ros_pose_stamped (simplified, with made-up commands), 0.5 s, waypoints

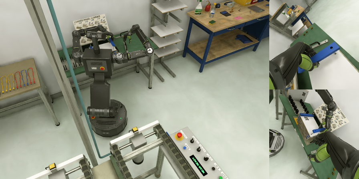R 345 -276 1163, 1 1 -100, 43 90 1, 51, tips 15 14 124, 21 80 126, 4 79 125, -13 80 121, -28 82 109. L 531 -58 1043, -3 -2 -100, -42 91 0, 25, tips 15 -25 125, 21 -65 125, 4 -65 125, -13 -65 121, -27 -62 110. Base. Camera -1598 -478 2442, 68 5 -73, 5 -100 -1
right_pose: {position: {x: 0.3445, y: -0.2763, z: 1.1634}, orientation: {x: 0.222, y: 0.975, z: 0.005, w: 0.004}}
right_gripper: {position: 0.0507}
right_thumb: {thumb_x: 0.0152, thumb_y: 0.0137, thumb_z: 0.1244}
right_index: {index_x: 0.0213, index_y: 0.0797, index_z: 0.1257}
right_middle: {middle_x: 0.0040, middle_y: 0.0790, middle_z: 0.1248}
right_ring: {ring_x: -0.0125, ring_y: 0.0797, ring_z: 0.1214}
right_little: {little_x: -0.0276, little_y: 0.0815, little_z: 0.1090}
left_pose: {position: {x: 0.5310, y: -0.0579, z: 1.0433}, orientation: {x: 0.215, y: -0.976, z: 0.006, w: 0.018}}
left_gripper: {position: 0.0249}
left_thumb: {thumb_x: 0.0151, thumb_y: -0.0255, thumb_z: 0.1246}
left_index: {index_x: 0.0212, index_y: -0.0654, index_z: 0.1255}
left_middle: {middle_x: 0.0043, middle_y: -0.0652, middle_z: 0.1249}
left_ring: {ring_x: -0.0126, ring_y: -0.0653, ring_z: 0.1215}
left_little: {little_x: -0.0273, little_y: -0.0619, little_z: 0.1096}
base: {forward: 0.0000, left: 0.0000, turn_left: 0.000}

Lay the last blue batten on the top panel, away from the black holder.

right_pose: {position: {x: 0.3443, y: -0.2764, z: 1.1634}, orientation: {x: 0.222, y: 0.975, z: 0.005, w: 0.004}}
right_gripper: {position: 0.0510}
right_thumb: {thumb_x: 0.0151, thumb_y: 0.0139, thumb_z: 0.1243}
right_little: {little_x: -0.0277, little_y: 0.0814, little_z: 0.1090}
left_pose: {position: {x: 0.5310, y: -0.0582, z: 1.0347}, orientation: {x: 0.215, y: -0.976, z: 0.006, w: 0.018}}
left_gripper: {position: 0.0099}
left_thumb: {thumb_x: 0.0151, thumb_y: -0.0435, thumb_z: 0.1197}
left_index: {index_x: 0.0202, index_y: -0.0554, index_z: 0.1225}
left_middle: {middle_x: 0.0043, middle_y: -0.0602, middle_z: 0.1229}
left_ring: {ring_x: -0.0125, ring_y: -0.0640, ring_z: 0.1212}
left_little: {little_x: -0.0273, little_y: -0.0624, little_z: 0.1096}
base: {forward: 0.0001, left: 0.0003, turn_left: -0.001}
